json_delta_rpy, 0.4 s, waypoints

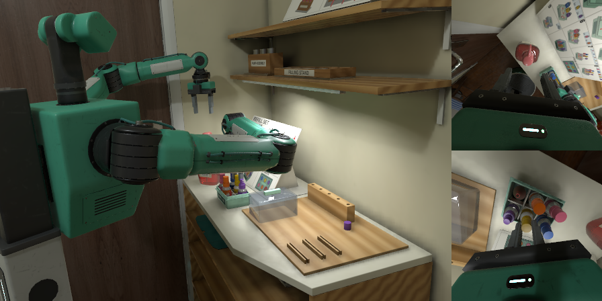R 631 3 900, -1 0 -100, -10 100 0, 21. L 697 253 1129, 1 -1 -100, 33 -94 1, 64. Base. Camera -316 -936 1347, 67 70 -25, 71 -70 -6

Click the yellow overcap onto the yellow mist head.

{"right": {"position": {"x": 3.4, "y": 6.9, "z": 2.0}, "rotation": {"roll": -0.2, "pitch": 0.3, "yaw": 0.0}, "grip": 0.00}, "left": {"position": {"x": 2.0, "y": -0.1, "z": -0.9}, "rotation": {"roll": 0.0, "pitch": 0.1, "yaw": 0.0}}, "base": {"forward": 0.1, "left": 0.0, "turn_left": 0.0}}
